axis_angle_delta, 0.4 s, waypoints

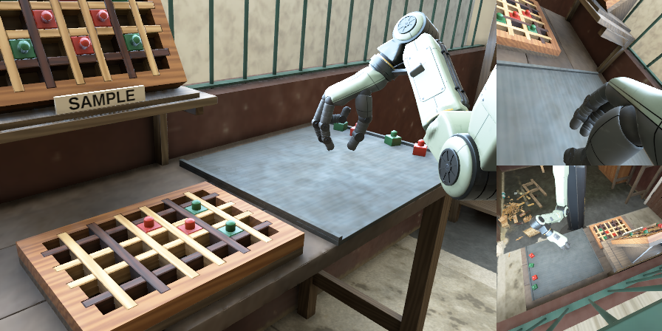R 534 93 91, 0 2 -100, 23 97 2, 29, tips 20 32 149, 31 80 150, 9 81 150, -14 49 80. Base. Camera -332 433 393, 92 -14 -37, -15 -99 3

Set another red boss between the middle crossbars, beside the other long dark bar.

position: 7.4 -14.6 -0.1; rotation: -0.17 0.01 -0.98 4.5; gripper: 2.9; thumb: 0.0 0.0 0.0; index: 0.0 0.0 0.0; ring: 0.0 0.0 0.0
base: 0.0 0.0 0.0
